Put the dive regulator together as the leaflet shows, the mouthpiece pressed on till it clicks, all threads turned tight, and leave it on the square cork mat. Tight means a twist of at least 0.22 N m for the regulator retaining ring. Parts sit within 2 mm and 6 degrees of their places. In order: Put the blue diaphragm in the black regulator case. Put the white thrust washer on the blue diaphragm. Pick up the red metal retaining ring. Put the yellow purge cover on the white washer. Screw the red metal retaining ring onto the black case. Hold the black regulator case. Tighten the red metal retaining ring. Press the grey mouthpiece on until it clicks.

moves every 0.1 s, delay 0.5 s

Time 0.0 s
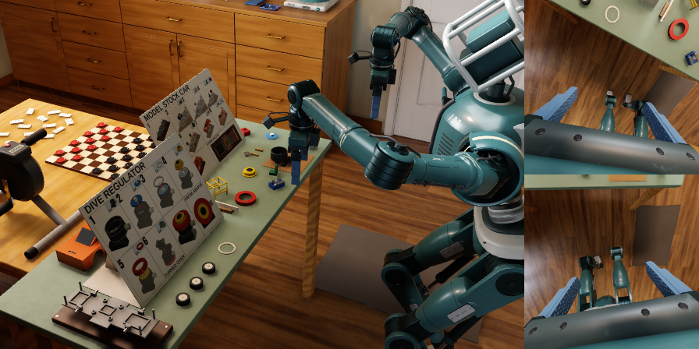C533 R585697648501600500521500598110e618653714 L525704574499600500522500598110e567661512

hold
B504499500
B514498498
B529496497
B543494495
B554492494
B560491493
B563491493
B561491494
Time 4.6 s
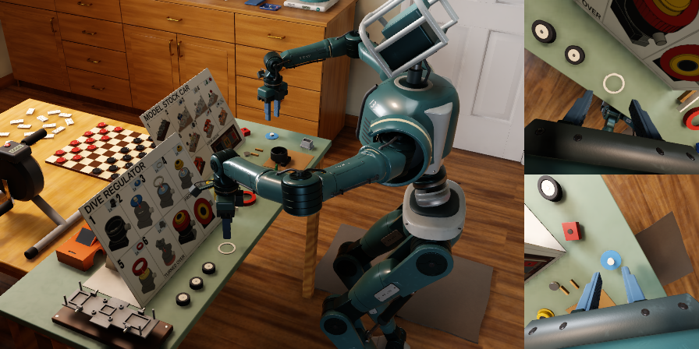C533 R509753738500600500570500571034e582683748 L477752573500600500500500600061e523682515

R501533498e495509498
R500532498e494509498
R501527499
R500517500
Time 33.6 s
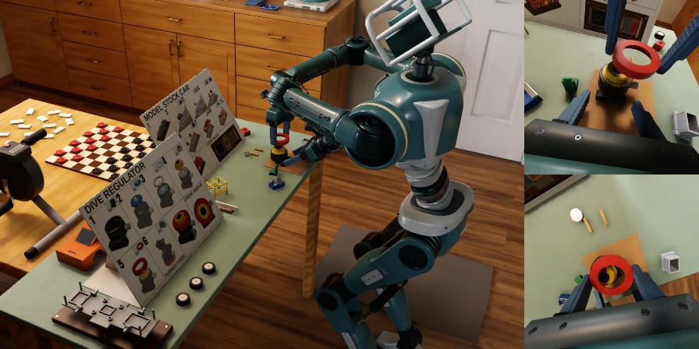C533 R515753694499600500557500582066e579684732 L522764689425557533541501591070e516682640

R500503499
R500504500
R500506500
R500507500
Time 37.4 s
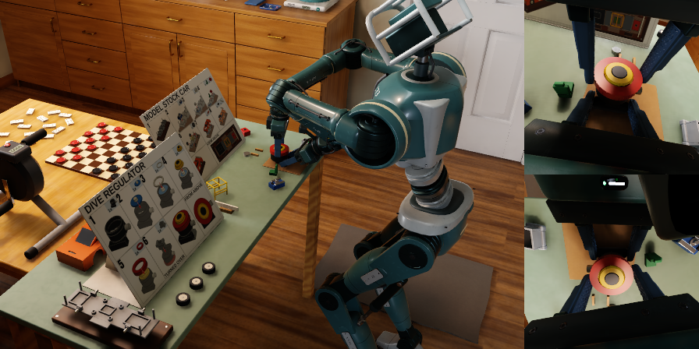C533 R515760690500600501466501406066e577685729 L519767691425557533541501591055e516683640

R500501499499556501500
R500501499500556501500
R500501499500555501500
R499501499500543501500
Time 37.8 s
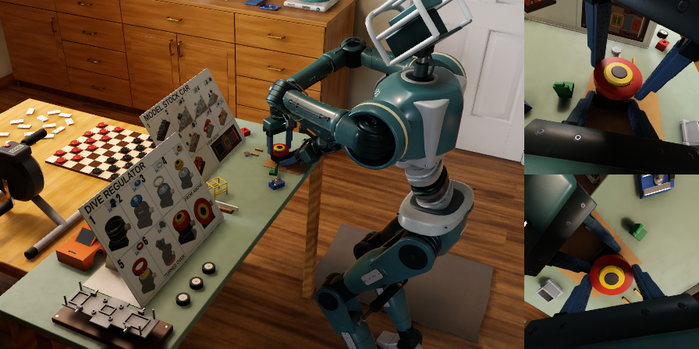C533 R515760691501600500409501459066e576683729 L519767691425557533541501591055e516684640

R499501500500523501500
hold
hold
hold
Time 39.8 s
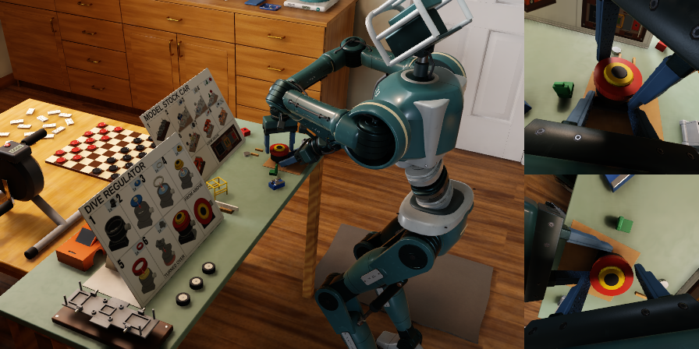C533 R515760690500600500411500455075e577684729 L519767691425557533541501591055e516683640

R500500500501442500500
R500500500500442500500
R500500500500442500500
R500500501500442500500
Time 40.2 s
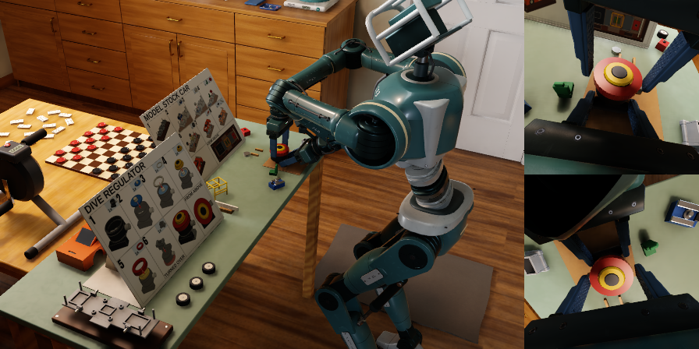C533 R515760690500600500473500404075e577685729 L519767691425557533541501591055e516683640

R500500500500442500500
R500500500500442500500
R500500500501442500500
R500500500501442500500
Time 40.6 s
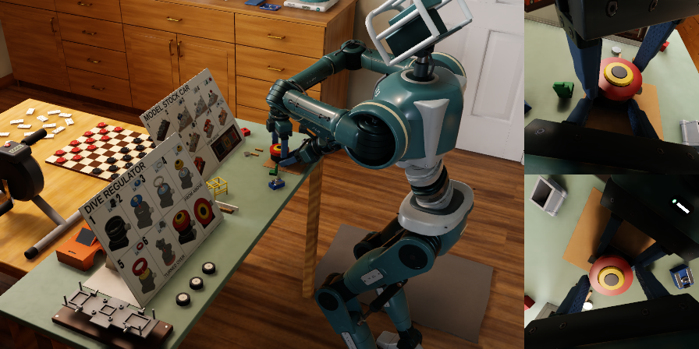C533 R515760690500600500553500415075e577686730 L519767691425557533541501591055e516683640

R500500499500442499500e499498500
R500500500500442499500
R500500500500442500500
R500500500500442500500
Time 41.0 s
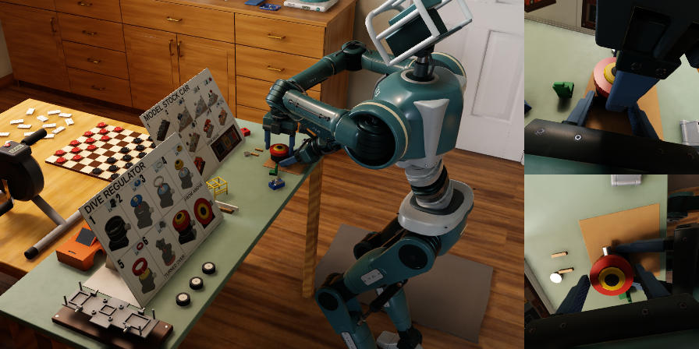C533 R515760690500600500598500482075e577687730 L519767691425557533541501591055e516683640

R500500500500455500500
R500500500501477500500
hold
R500500500500499500500
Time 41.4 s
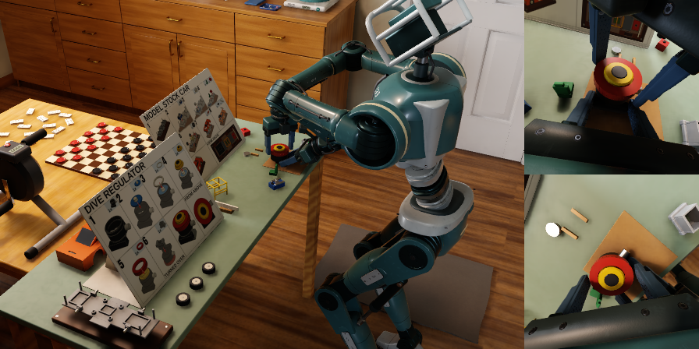C533 R515760690500600500580500560075e577687730 L519767691425557533541501591055e516684640

hold
hold
hold
R500501500500500500481
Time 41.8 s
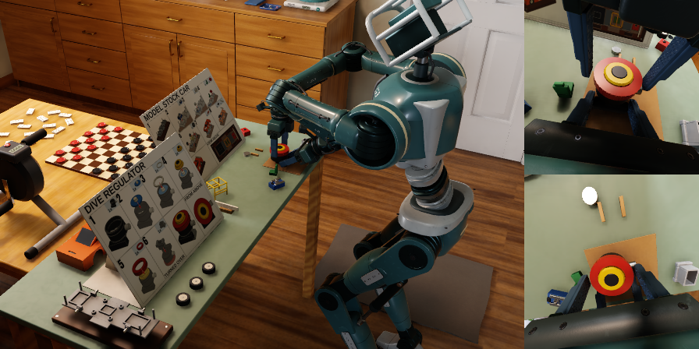C533 R515760690500600500539500592075e577688730 L519767691425557533541501591055e516684640

hold
R500500500
hold
R500500500500513500500
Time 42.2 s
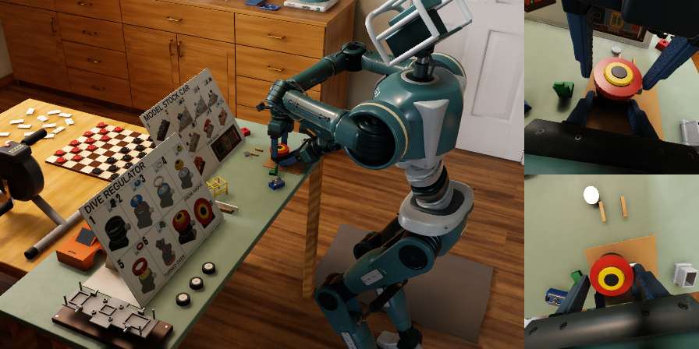C533 R515760690500600500539500592075e577688730 L519767691425557533541501591055e516684640

R500500500500535500500
R500500500500552500500
R500500500500557500500
R500500500500558500500
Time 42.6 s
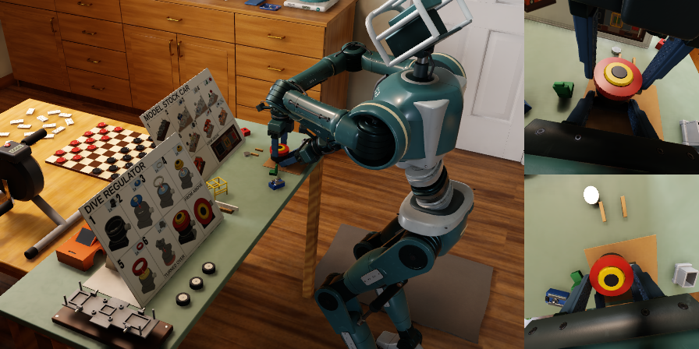C533 R515760690500600500539500592066e577688730 L519767691425557533541501591055e516684640

R500500500499558500500e498497499
R500500500499558501500
R500500500500558501500
R500500500500558500500
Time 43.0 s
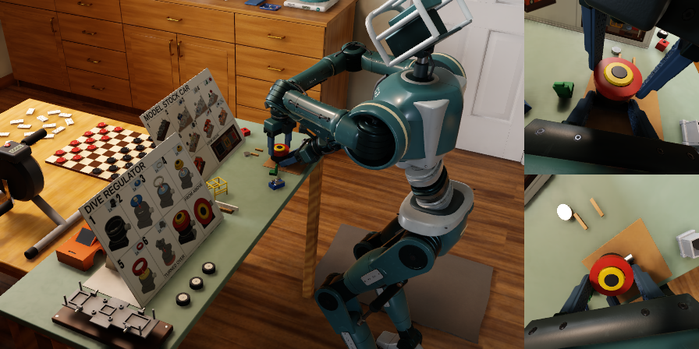C533 R515760690500600500586500552066e577688730 L519767691425557533541501591055e516684640

R500500500500558500500
R500500500500559501500
R500500500500559501500
R500500500500558501500e499496499
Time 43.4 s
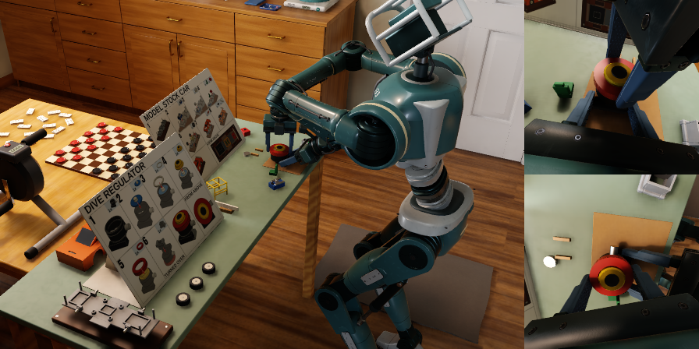C533 R515760690500600500596500472066e577687730 L519767691425557533541501591055e516684640

R500500500500558500500
R500500500500558500500
R500500500500558501500
R500500500500558501500
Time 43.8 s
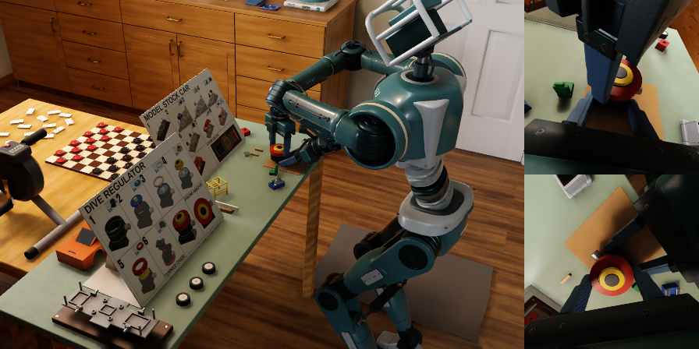C533 R515760690500600500543500410066e577687730 L519767691425557533541501591055e516684640

R500500500500559500500
R500500500499559500500e498494498
R500500499499558500500
R500500499500558501500
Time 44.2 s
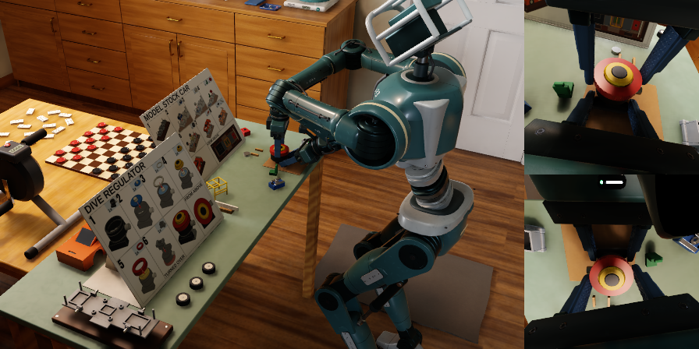C533 R515760690500600500463500407066e577685729 L519767691425557533541501591055e516683640

R500500499500558501500
R500500500499558501500
R500500500499558501500
R500500500500546500500
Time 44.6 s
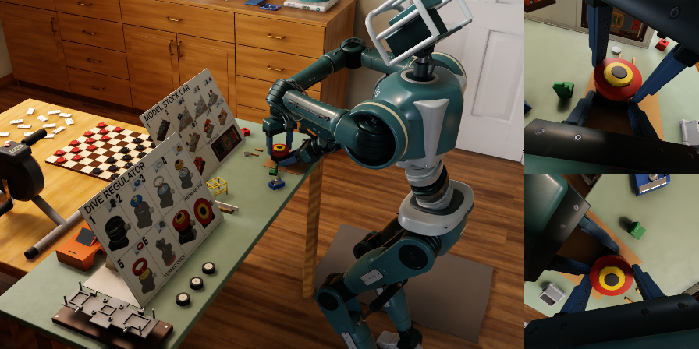C533 R515760690501600500406501465066e576683729 L519767691425557533541501591055e516683640

R500500500500524500500
hold
hold
R500500500500500501510
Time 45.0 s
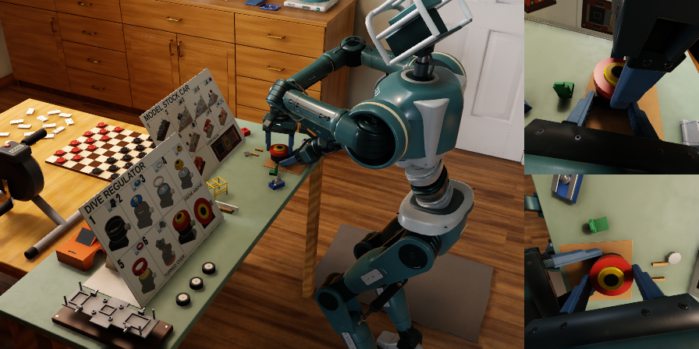C533 R515760690500600499411500546066e576682729 L519767691425557533541501591055e516683640

R500500500500500501509
hold
hold
R500500500500496500500
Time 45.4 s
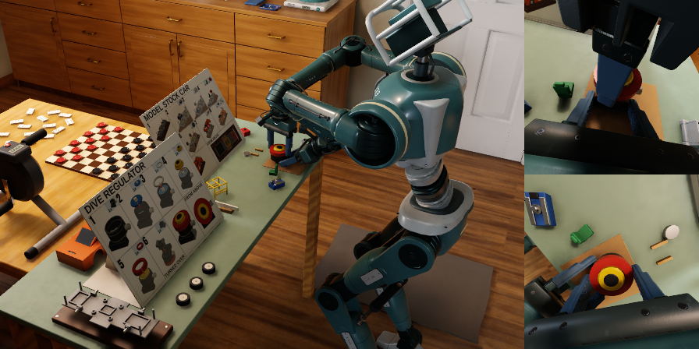C533 R515760690500600499423501563066e576682729 L519767691425557533541501591055e516683640

R500500500501477500500
R500500500501456500500
R500500499500444499500
R500500500500442499500
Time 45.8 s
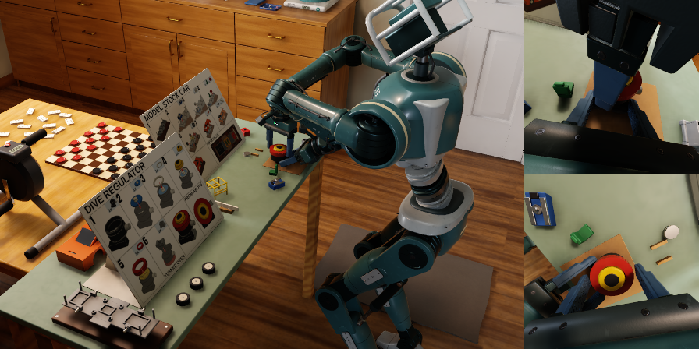C533 R515760690500600499423500563075e577682729 L519767691425557533541501591055e516683640

R500500500500442500500
R500500500500442500500
R500500500500442500500
R500500500500442500500
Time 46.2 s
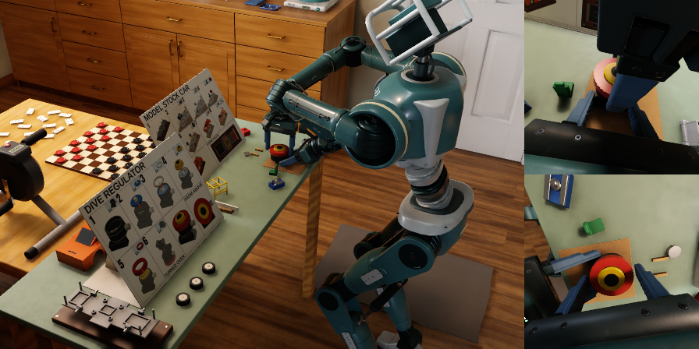C533 R515760690500600500401500517075e576683729 L519767691425557533541501591055e516683640

R500500500500442500500
R500500500501442500500
R500500501501442500500
R500500500500442500500
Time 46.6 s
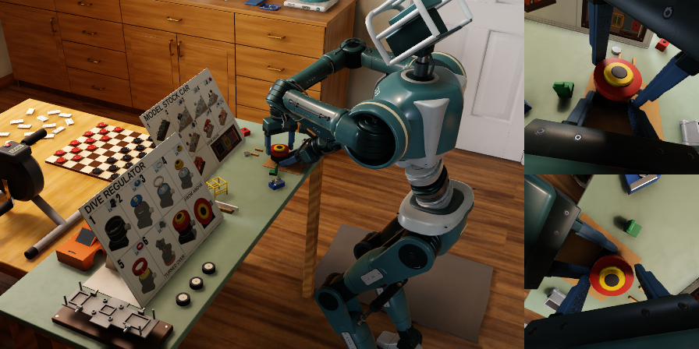C533 R515760690501600500421500438075e577685729 L519767691425557533541501591055e516683640

R500500500500442500500
R500500500500442500500
R500500500500442500500
R500500500500442500500
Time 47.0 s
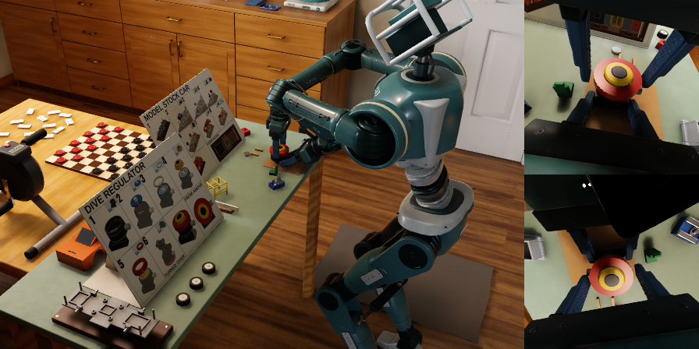C533 R515760690500600501493501400075e577686729 L519767691425557533541501591055e516683640

R500500500500442500500e499499500
R500500500500442500500
R500500500501442500500
R500500500501442500500
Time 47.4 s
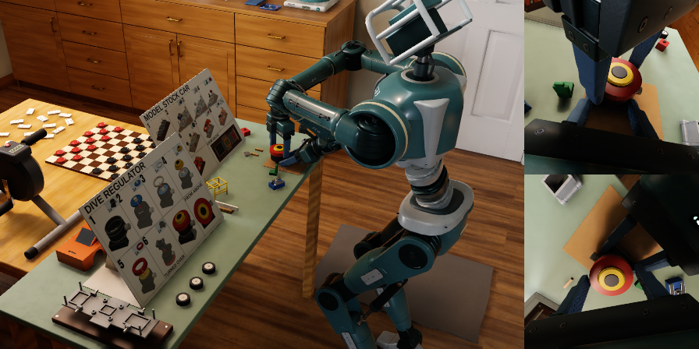C533 R515760690500600500569500427075e577687730 L519767691425557533541501591055e516683640

R500500500500441499500
R500500500500442499500
R500500500500442500500
R500500500500446500500
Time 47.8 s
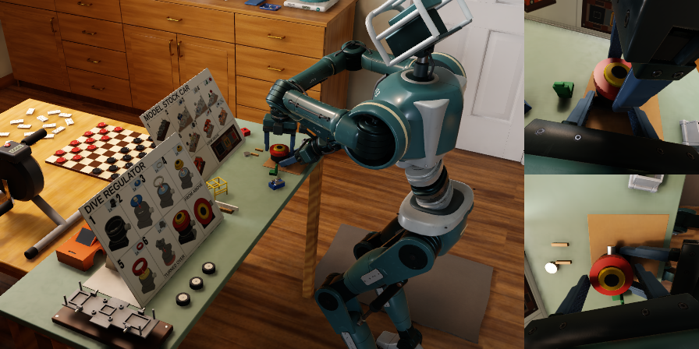C533 R515760690499600500600501501075e577687730 L519767691425557533541501591055e516683640

R500500500500465500500
R500500500500486500500
hold
hold
